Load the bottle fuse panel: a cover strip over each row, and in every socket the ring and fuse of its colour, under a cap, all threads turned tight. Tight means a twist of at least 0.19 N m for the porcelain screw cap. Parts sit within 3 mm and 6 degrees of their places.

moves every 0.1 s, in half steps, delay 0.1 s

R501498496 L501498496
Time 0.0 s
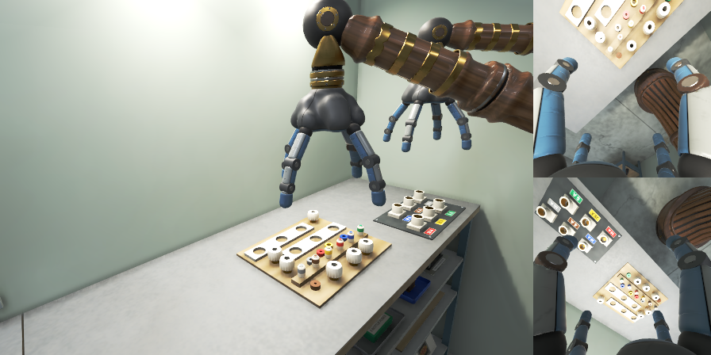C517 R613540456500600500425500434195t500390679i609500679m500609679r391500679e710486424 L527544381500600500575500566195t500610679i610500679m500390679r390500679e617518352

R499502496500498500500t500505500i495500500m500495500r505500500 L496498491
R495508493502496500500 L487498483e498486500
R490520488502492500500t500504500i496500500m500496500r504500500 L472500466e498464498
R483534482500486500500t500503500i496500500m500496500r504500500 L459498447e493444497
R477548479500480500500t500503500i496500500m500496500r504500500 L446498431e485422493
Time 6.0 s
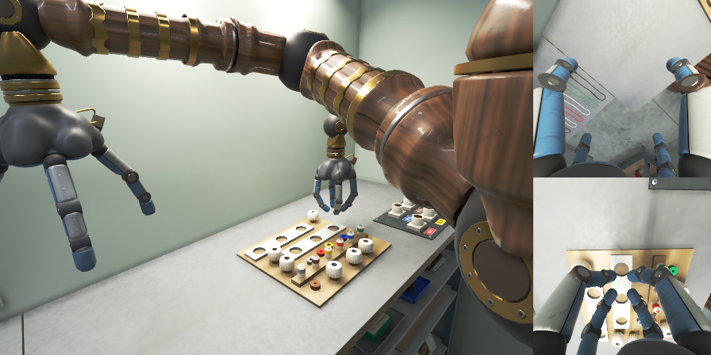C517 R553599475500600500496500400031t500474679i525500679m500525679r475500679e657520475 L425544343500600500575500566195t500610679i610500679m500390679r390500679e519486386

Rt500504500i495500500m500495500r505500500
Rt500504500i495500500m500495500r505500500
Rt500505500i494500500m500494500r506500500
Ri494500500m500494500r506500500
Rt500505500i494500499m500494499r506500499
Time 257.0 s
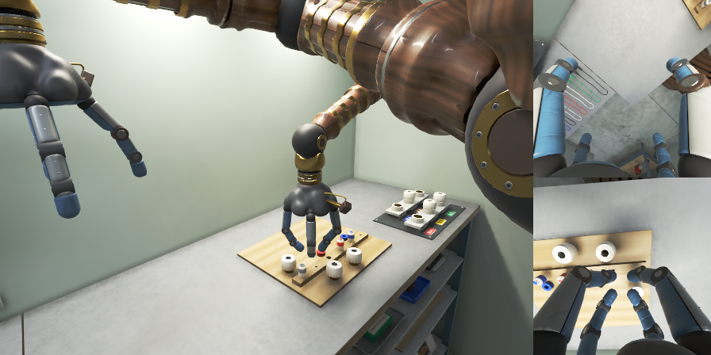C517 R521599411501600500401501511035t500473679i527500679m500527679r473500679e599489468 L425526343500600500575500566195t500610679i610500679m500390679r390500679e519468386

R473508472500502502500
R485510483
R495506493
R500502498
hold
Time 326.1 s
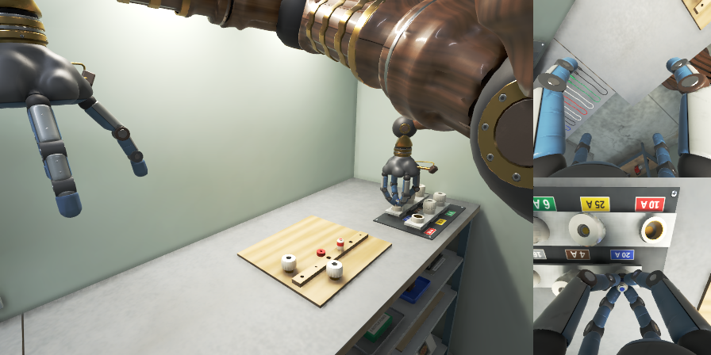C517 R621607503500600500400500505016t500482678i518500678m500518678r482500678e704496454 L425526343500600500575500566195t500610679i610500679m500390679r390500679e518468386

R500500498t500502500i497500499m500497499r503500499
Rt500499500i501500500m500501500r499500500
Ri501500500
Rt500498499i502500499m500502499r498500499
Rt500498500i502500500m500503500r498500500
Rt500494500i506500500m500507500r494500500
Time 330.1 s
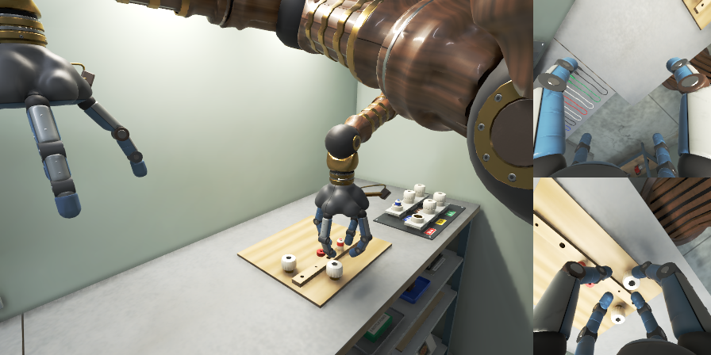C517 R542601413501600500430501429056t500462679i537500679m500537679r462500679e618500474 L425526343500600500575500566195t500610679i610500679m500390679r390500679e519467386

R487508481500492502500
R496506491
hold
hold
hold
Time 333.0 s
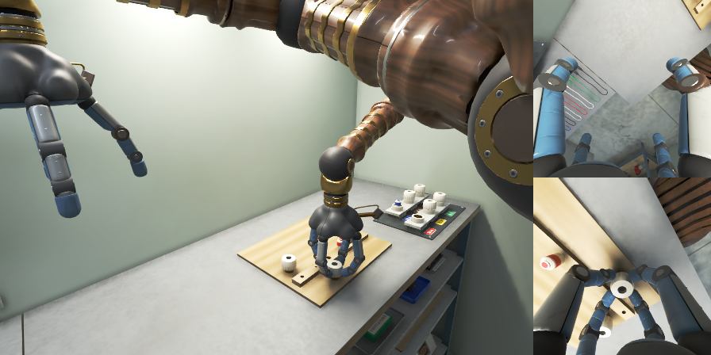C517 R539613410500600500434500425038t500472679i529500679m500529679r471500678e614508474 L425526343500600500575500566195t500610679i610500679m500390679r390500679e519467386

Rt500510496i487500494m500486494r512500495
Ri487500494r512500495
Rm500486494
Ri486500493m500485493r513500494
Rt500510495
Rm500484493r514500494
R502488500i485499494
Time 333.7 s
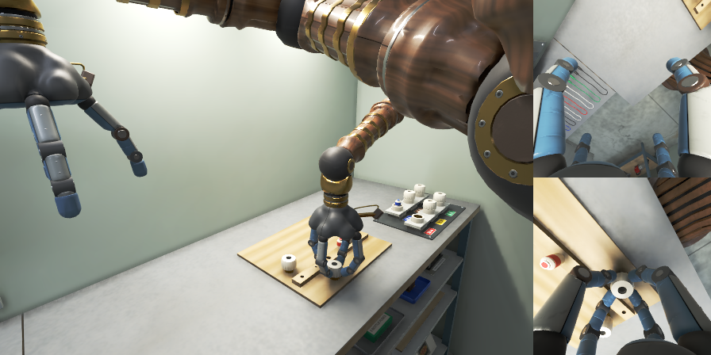C517 R539613410500600500434500425036t500473679i528500678m500529679r472500678e614508474 L425526343500600500575500566195t500610679i610500679m500390679r390500679e519467386

R506476503500498500500t500511495i485499493r515500493
R517462516500490500500m501483492
R530448532500482500500i484500493
R547442554500474500500t500512494i482500492m500481491r517500492e576444508
R564444569500466500500e604436508
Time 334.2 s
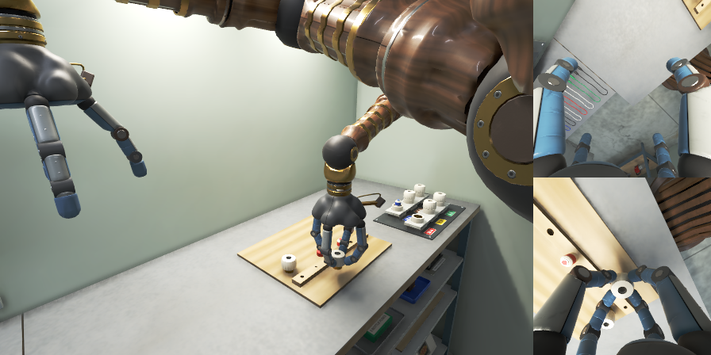C517 R544603416500600500441500419036t500473679i528500679m500529679r472500678e625498475 L425526343500600500575500566195t500610679i610500679m500390679r390500679e519467386

R576458584498462500500e622448501
R582474593498462498500e631460497
R585488598500460498500e627472488
R585494598502460500500e620476478
R585498598502460500500e611480472
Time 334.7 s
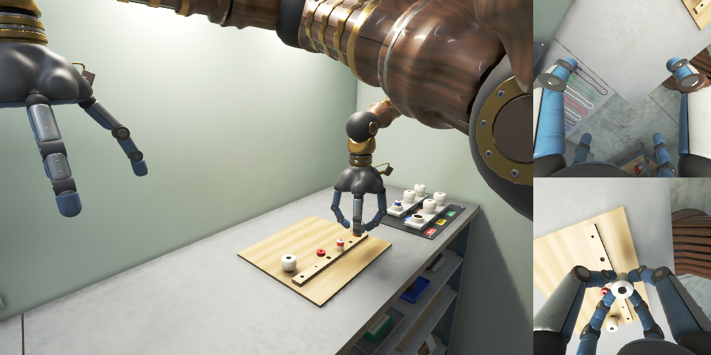C517 R566595440500600499475499403036t500473679i528500679m500529679r472500678e661487472 L425526343500600500575500566195t500610679i610500679m500390679r390500679e519468386

R585498596500460498500e601482471
R585498596500460498500e590486468
R583498595502460500500e584488465
R583498595502460500500e574494465
R585498596502460498500e565498468
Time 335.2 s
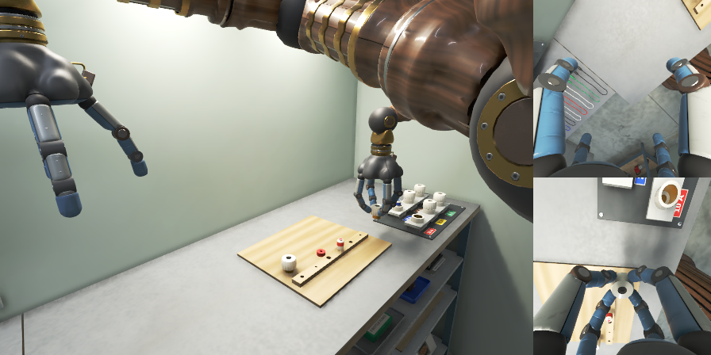C517 R590595468500600499512499401036t500473679i528500679m500529679r472500678e688483462 L425526343500600500575500566195t500610679i610500679m500390679r390500679e519468386

R583496595502460498500e557502470
R582496593502460500500e548504473
R574498583500460500500e534508480
R564498571502460498500e525510486
R550498556502464498500e518512491
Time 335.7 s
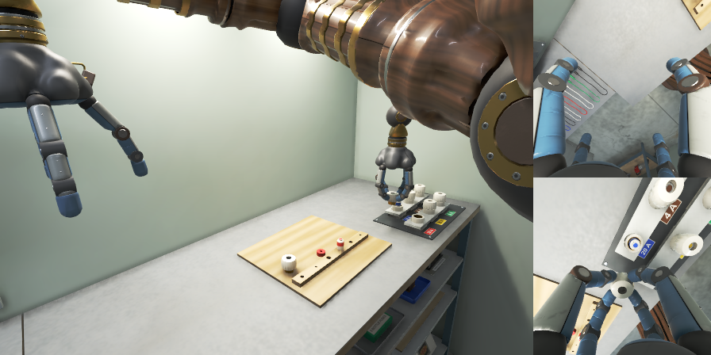C517 R612595493500600499549499413036t500473679i528500679m500529679r472500678e701484454 L426526343500600500575500566195t500610679i610500679m500390679r390500679e518467386

R539498542502468498500e511508494
R527498528502478500500i482499491m501481491r518500491
R515496515502488500500
R507498505502494498500
hold
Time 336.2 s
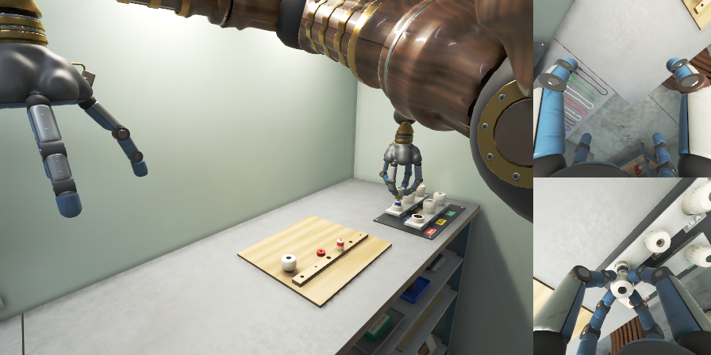C517 R621595503500600500566500425036t500473679i528500679m500528679r472500678e704485453 L425526343500600500575500566195t500610679i610500679m500390679r390500679e518468386

hold
R499496496500500500500
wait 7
R498496498
hold
hold
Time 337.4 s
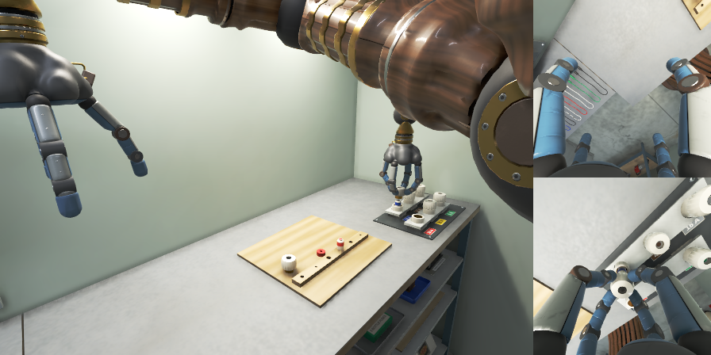C517 R621595503500600500567500426036t500473679i528500679m500528679r472500678e704485453 L425526343500600500575500566195t500610679i610500679m500390679r390500679e518468386

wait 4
R501504496
R501510496
R500516498
R500516498
R499512496
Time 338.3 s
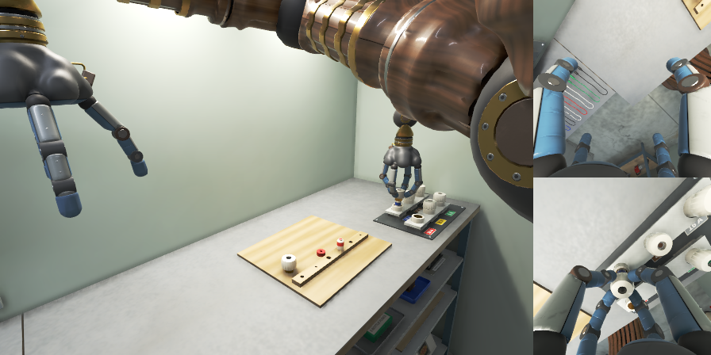C517 R621599503501600500567500426036t500473679i528500679m500528679r472500678e704488453 L425526343500600500575500566195t500610679i610500679m500390679r390500679e518468386

R499506496
hold
R500498498
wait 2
R498512498
R498526498500506500500e490516510
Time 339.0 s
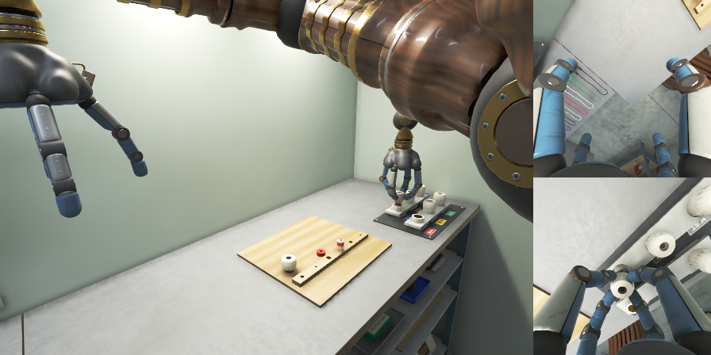C517 R621600503500600500567500426036t500473679i528500679m500528679r472500678e703489454 L425526343500600500575500566195t500610679i610500679m500390679r390500679e518468386

R500520498500540500500e488510510
R500504498500576500500e493500505
R500500498502592500500
R500502498500594500500
R500502498500594500500e495504505
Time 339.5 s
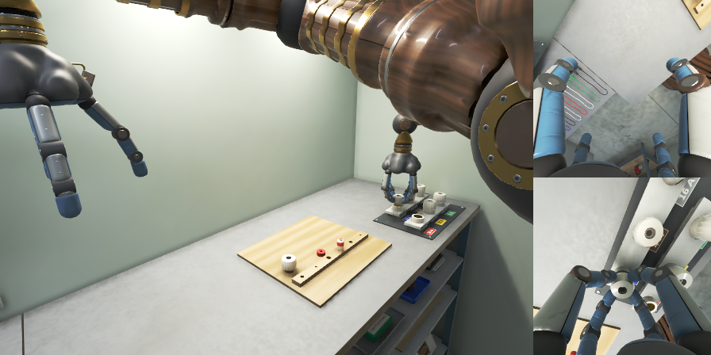C517 R621604503500600500517500401036t500473679i528500679m501529679r472501678e703490454 L425526343500600500575500566195t500610679i610500679m500390679r390500679e518468386

R500500498500594500500i482501491m500482491r517498491
R500502498500594500500e493498505
R500502498502594500500
R498500498502594500500e495500503
R498500498500596500500e493500505
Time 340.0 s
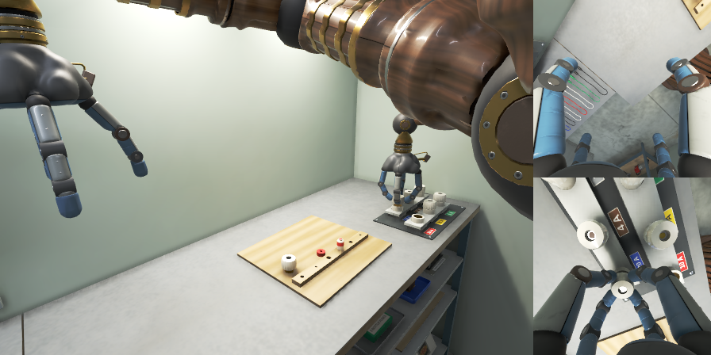C517 R621604503501600500434500425036t500473679i528500679m501528679r472500678e702489455 L425526343500600500575500566195t500610679i610500679m500390679r390500679e518468386

R498502498500596500500
R498502498500594500500e493500505
R498500498502594500500
R500500498502594500500e493498505
R500502498500594500500
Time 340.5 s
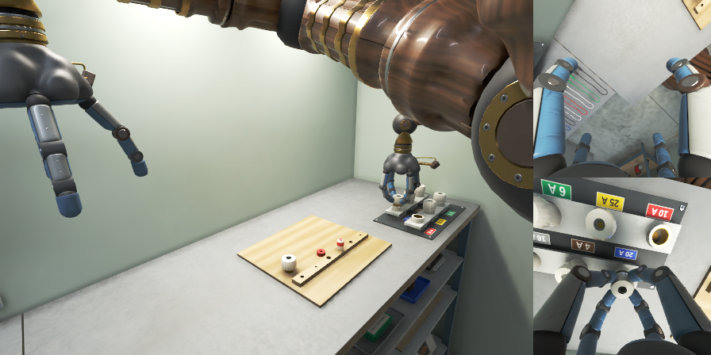C517 R621604503501600500400501506036t500472679i528499679m501528678r472500678e701487455 L425526343500600500575500566195t500610679i610500679m500390679r390500679e518468386

R498502498500594500500e491500506
R498500498502594500500
R498500498502594500500e493500505
R500502498502594500500e491494504
R500502498502594500500
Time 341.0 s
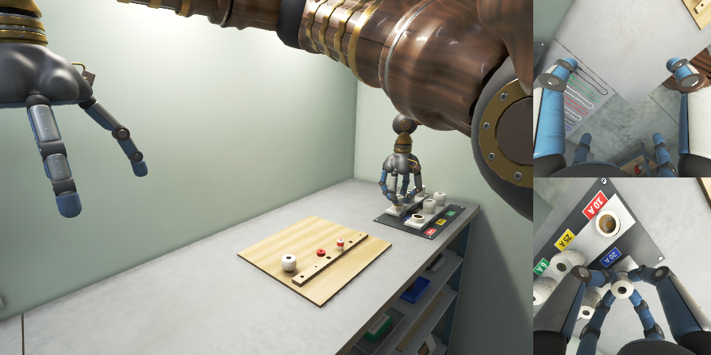C517 R621604503501600500442501581036t500472679i528499679m501528678r472500678e700485455 L425526343500600500575500566195t500610679i610500679m500390679r390500679e518468386

R500500498500594500500e493500505
R500502500500594500500
R500502500502594500500e489494506
R500500498502594500500
R500502498502594500500
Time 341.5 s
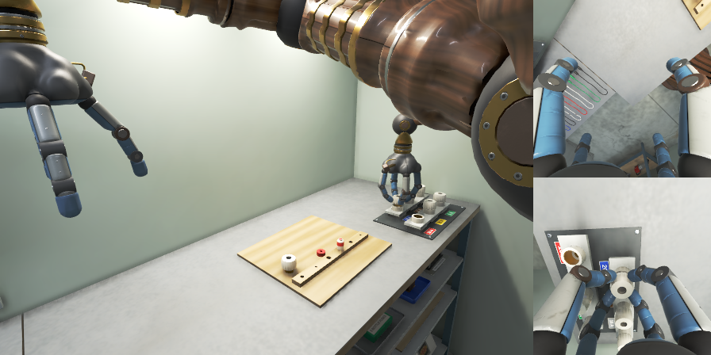C517 R621604503500600500527500596036t500472679i528500678m500528678r472499678e699483455 L425526343500600500575500566195t500610679i610500679m500390679r390500679e518468386

R500502498500594500500e489494506
R500500498500592500500
R500502498500592498500t500506497i491501496m500491496r509500496
R500502498500594498500t500500501i499500500m500499500r501500500e489494506
R500502498502582500500t500499500i501500500m500501500r499500500e493502505
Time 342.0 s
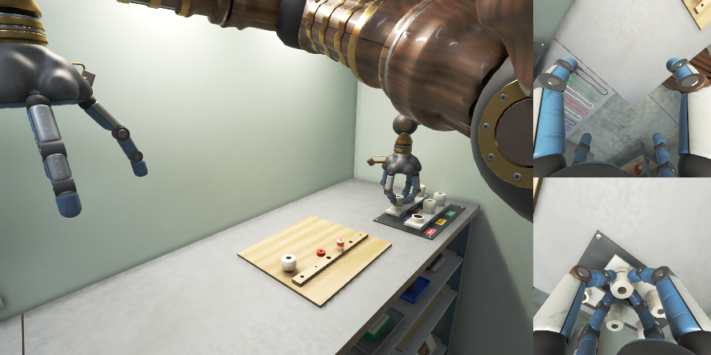C517 R621604503500600499592500539037t500472679i528500679m500528678r472500678e698481456 L425526343500600500575500566195t500610679i610500679m500390679r390500679e518468386

R500502498502514500500t500498500i501500500m500501500r499500500e512536500
R500500498500442500500t500498499i502500499m500502499r498499499
R500500498500412500500t500498500i503500500m500502500r498500500
R498498498500406500500t500494500i507500500m500506500r493500500e499514504
R501496496500406500500t500494499r493501500
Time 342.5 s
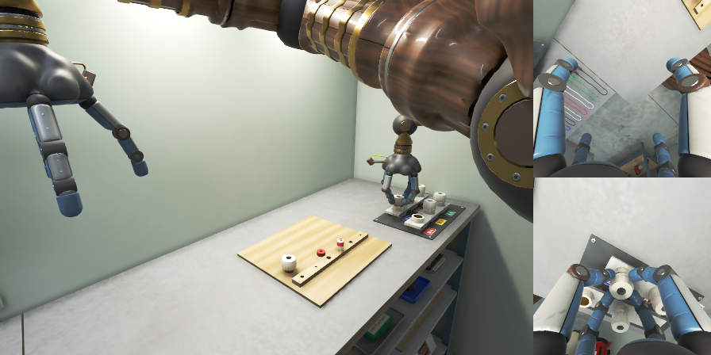C517 R621605503500600500581500559043t500469679i531500679m500531678r468499678e701487455 L426526343500600500575500566195t500610679i610500679m500390679r390500679e518468386

R501496496500406500500t500496499i504500500r496501500e497508504
R501498496500406500500t500499500r500501501
R498498498500408500500e495510505
R498498498500408500500
R500498498500406500500e493504505
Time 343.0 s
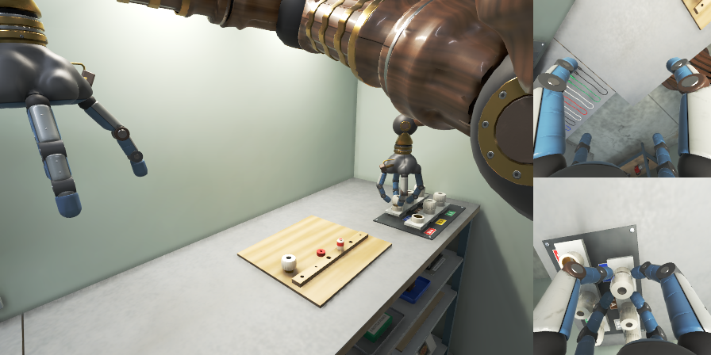C517 R621605503500600500504500600053t500464679i536500679m500536679r464500679e702489455 L425526343500600500575500566195t500610679i610500679m500390679r390500679e518467386

R500498498500408500500
R500496498500408500500
R501498496500406500500e497508504
R501500496500408500500
R498498498500408500500e497506504
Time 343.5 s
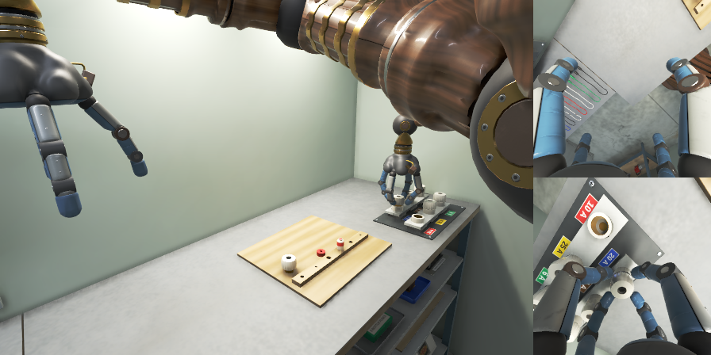C517 R621605503500600500424500565053t500464679i536500679m500536679r464500679e702490455 L425526343500600500575500566195t500610679i610500679m500390679r390500679e518467386

R500498498500408500500
R500496498500406500500e497508504
R500498498500406500500
R498498498500408500500e491504506
R499498496500408500500
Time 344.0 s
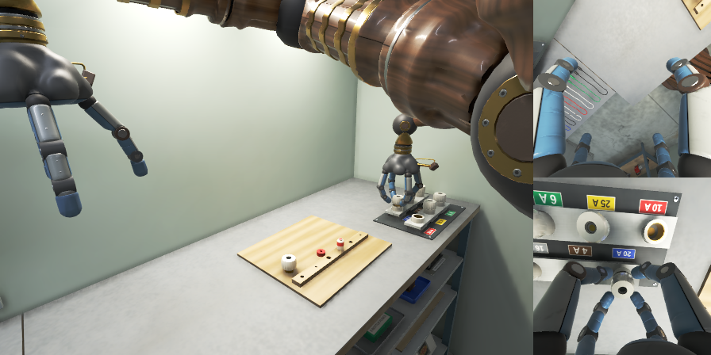C517 R621605503500600499402500482053t500464679i536500679m500536679r464500679e702491455 L425526343500600500575500566195t500610679i610500679m500390679r390500679e518468386

R499496496502408500500e495502503
R501496496502408500500
R500498498500406500500e500506502
R500498498500406500500
R500498498500408500500t500503500i498500500m500498500r503500500e493504505
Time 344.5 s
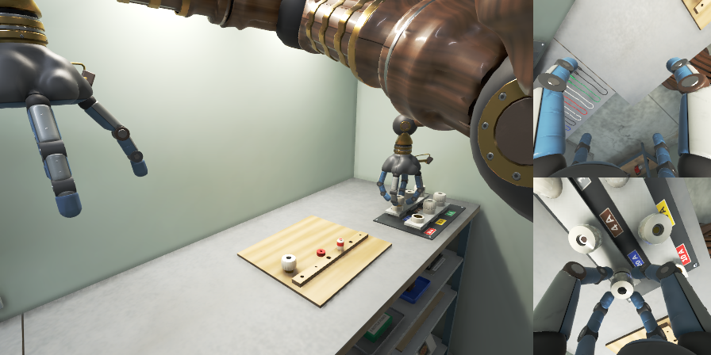C517 R621605503500600500453500412053t500464679i536500679m500536679r464500679e703492454 L425526343500600500575500566195t500610679i610500679m500390679r390500679e518467386

R500498498500408500500t500508500i492500500m500492500r505500500
R500496498500408500500i490500500m500490500r506500500e500506502
R501498496500428500500i495500500m500495500r506500500
R501498496500466500500t500504500m500499500r506500500
Rt500503499i496500498m501495498r504500498
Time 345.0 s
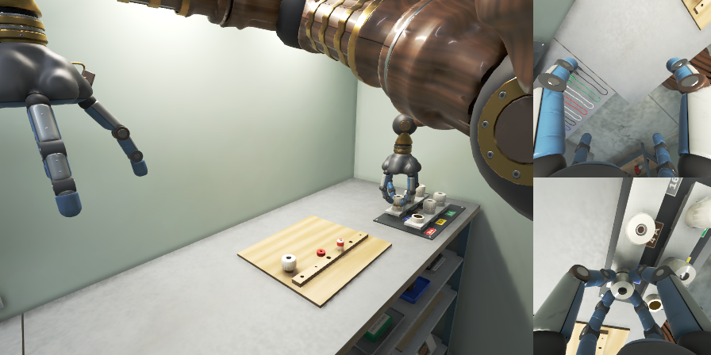C517 R621605503500600500527499404039t500471679i529500679m500530679r470500679e703492454 L425526343500600500575500566195t500610679i610500679m500390679r390500679e518467386

Rt500507496i489500495m501489495r509500495
Rt500508495i486499493m501486493r512500493
R500498498502522500500t500508496i487499494
R498496498502560500500m501488495r511500495e495498503
R500496498500584500500i488500495m500488495
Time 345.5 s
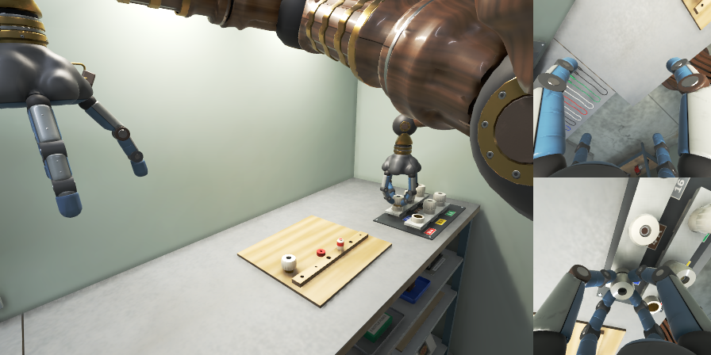C517 R621605503500600500515500401037t500472678i528499678m500528678r472501678e703492454 L425526343500600500575500566195t500610679i610500679m500390679r390500679e518467386

R500496498500592500500t500509496i486501494m499486494r512499495e493500505
R500496498500594500500t500510495i484501493m499484493r514499493
R498498498500594500500t500511495i483501492m499483492r515498493e491500506
R498496498500594500500
R498496498502592500500e493500505
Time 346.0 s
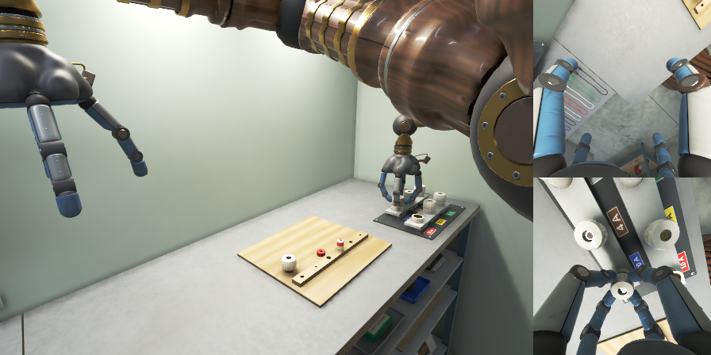C517 R621605503500600499433500426036t500472678i528500678m500528678r472501678e703491455 L425526343500600500575500566195t500610679i610500679m500390679r390500679e518467386

R500498498502592500500
R500496498500594500500e493500505
R500496498500594500500
R498498498500594500500e493498505
R498498498500594500500
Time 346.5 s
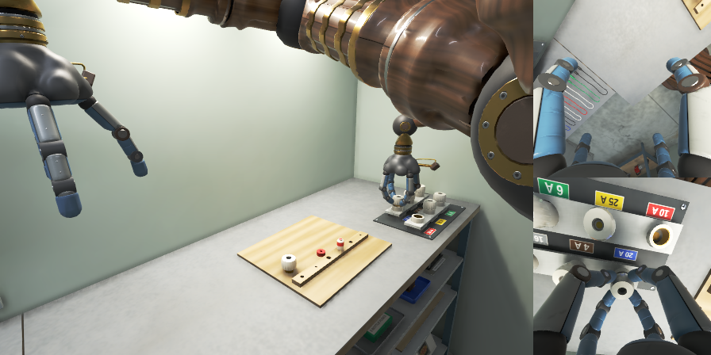C517 R621605503500600500400500506036t500472678i528500678m500528678r472500678e702490455 L425526343500600500575500566195t500610679i610500679m500390679r390500679e518467386

R500496498500592498500e491500506
R500496498502592498500
R500498498502594500500e495500503
R500498498502594500500
R500498498500592500500e493500505
